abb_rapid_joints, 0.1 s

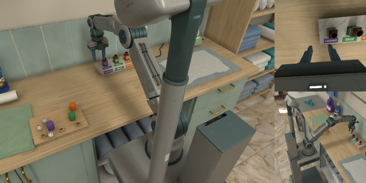R joints 2 47 8 60 -6 73 4, 709 16 119, 1 -1 -100, 1 -100 1, 46. Torso joints 522. Base. Camera -323 397 778, 64 -41 -64, -51 -86 4
MoveAbsJ [2.3,46.8,7.8,60.0,-6.4,73.2,4.5], vmax, fine, tool0;
g_MoveTo 46.4;
Set_torso [522.3];
Set_base [0.0,0.0,0.0];

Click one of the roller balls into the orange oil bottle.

MoveAbsJ [-1.3,42.1,8.3,69.3,-6.0,69.0,8.7], vmax, fine, tool0;
g_MoveTo 35.4;
